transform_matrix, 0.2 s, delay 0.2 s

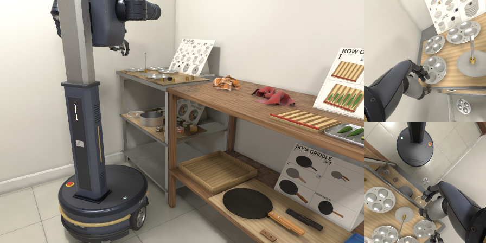R 385 80 1069, 66 -38 -65, -56 33 -76, 23, tips 15 28 125, 24 66 125, 7 66 125, -10 40 66, -21 39 60. L 602 173 1000, 0 0 -100, -99 17 0, 17, tips 15 -31 124, 23 -63 126, 6 -63 125, -10 -40 66, -21 -39 60. Base. Camera -1175 -902 1168, 90 30 -33, 33 -94 2
right matrix: -0.501 -0.560 0.660 0.385 -0.865 0.325 -0.382 0.080 -0.001 -0.762 -0.647 1.069; gripper: 0.023; thumb: 0.015 0.028 0.125; index: 0.024 0.066 0.125; middle: 0.007 0.066 0.125; ring: -0.010 0.040 0.066; little: -0.021 0.039 0.060
left matrix: -0.168 -0.986 0.000 0.602 -0.986 0.168 -0.004 0.173 0.004 0.000 -1.000 1.000; gripper: 0.017; thumb: 0.015 -0.031 0.124; index: 0.023 -0.063 0.126; middle: 0.006 -0.063 0.125; ring: -0.010 -0.040 0.066; little: -0.021 -0.039 0.060
base: 0.000 0.000 0.000

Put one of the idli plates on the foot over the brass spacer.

right matrix: -0.501 -0.559 0.661 0.384 -0.865 0.325 -0.382 0.080 -0.001 -0.763 -0.646 1.069; thumb: 0.015 0.029 0.125; index: 0.024 0.066 0.126
left matrix: -0.168 -0.986 0.001 0.601 -0.986 0.168 -0.004 0.173 0.004 -0.001 -1.000 1.000; index: 0.024 -0.063 0.126; middle: 0.007 -0.063 0.125
base: -0.112 0.000 0.000
